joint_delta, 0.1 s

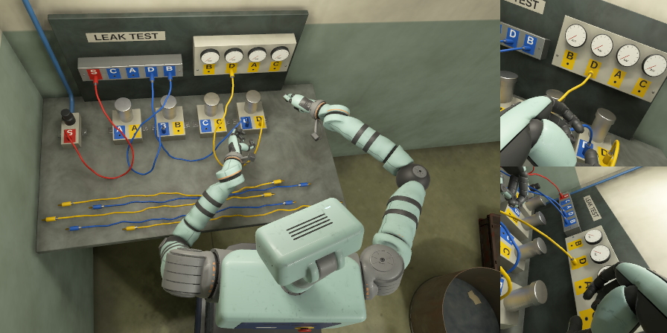R joints 76 50 -73 84 78 -23 -3, 637 -77 245, 52 15 -84, 39 83 39, 15, tips 14 20 91, 14 59 91, 5 37 63. L joints 18 13 -26 112 6 -64 123, 529 61 179, 58 -71 -41, -78 -63 0, 14, tips 14 -20 90, 14 -59 91, 5 -36 62. Torso joints 336. Base. Camera -115 221 1340, 41 -13 -90, 0 -99 14

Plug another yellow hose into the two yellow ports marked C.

R496502505511472487532501t499500500i500501500m500500500 L497515504512523489488501t500500500i500499500m500500500 B500500500
